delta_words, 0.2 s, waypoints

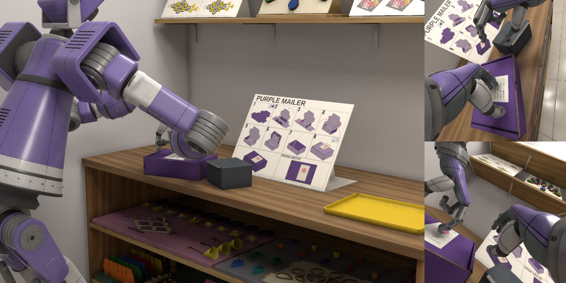R -22 387 1972, 32 63 71, 25 -77 58, 40, tips 15 19 124, 24 74 125, 7 74 125, -10 40 66. L -151 430 2046, -15 99 8, -99 -15 -6, 56, tips 15 -12 125, 24 -83 126, 6 -82 125, -10 -40 66. Base. Camera 524, 0 19 98, 100 0 0

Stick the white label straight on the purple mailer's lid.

R right 55 down 1 away 3 tipnear 1 ccw 2 tipleft 1 close 1t500500500i500500500m500500500r500500500 L down 13 away 1 tipaway 0 close 1t500500500i500500500r500500500 B500500500
